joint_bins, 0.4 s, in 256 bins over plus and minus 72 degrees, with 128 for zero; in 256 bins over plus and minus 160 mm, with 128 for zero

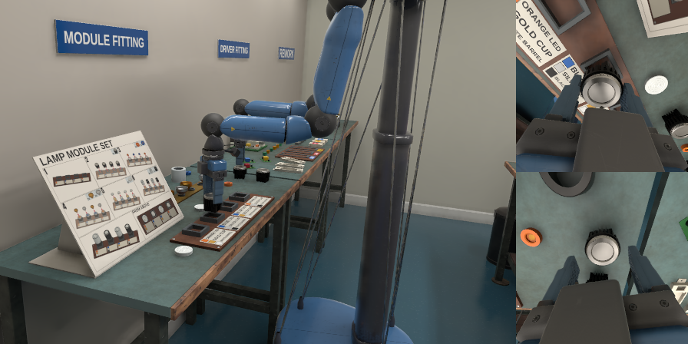R joints 9 4 87 0 -91 -13, 455 -274 880, 0 0 -100, 7 -100 0, 74. L joints 8 2 90 0 -92 32, 443 266 885, 0 -1 -100, 64 -77 0, 58. Torso joints 832. Base. Camera 134 1548 1314, 13 -96 -25, -99 -14 4

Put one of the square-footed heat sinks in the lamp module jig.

128 129 118 128 136 128 201 128 128 121 128 136 128 127 128 128 128 128
